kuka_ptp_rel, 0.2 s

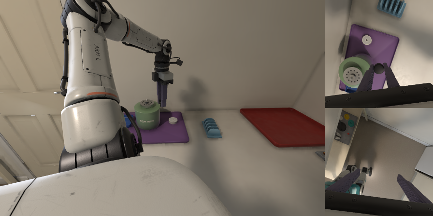R joints -11 136 37 90 -43 105 -153, 372 -334 401, 0 0 -100, 0 -100 0, 128. L joints 9 132 -44 83 -43 71 156, 263 659 198, 0 1 -100, 18 -98 -1, 32. Torso joints 360. Base. Head 73 30. Camera 96 86 514, 25 83 -50, 96 -28 0

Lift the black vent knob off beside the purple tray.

L: PTP_REL {A1 -0.79, A2 -2.05, A3 0.42, A4 5.41, A5 -2.91, A6 -5.29, A7 -2.31}
L: GRIP(24.2)
